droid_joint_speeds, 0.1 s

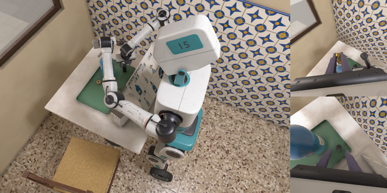R joints 96 46 -115 106 -109 76 118, 485 -285 114, 18 -25 -95, -80 -60 0, 56. L joints 80 -13 -54 60 -127 71 9, 597 -226 355, 42 -57 -71, -80 -60 0, 16. Torso joints 383. Base. Camera 46 629 1403, 14 -48 -87, -94 -34 4

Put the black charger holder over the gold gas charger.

[-0.01, 0.00, 0.00, 0.00, -0.01, -0.01, 0.00, 0.56, -0.09, 0.00, 0.04, 0.06, -0.09, 0.02, 0.00, 1.00, 0.005, 0.000, 0.000, 0.00]
